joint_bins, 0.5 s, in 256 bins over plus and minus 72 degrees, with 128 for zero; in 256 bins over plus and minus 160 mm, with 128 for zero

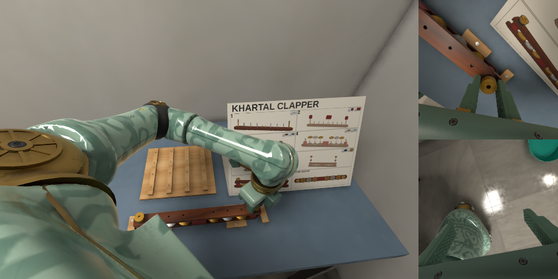R joints 34 -5 116 116 114 122 62, 47 -493 764, -1 0 -100, -72 -69 1, 110. L joints 64 35 -80 115 99 -114 -167, 379 123 888, 1 1 -100, 98 -20 1, 26. Torso joints 359. Base. Head 43 46. Camera 117 55 1397, 51 48 -72, 68 -73 0

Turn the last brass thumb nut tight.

128 128 128 128 128 128 128 255 128 128 128 128 128 128 128 84 128 128 128 128 128 128
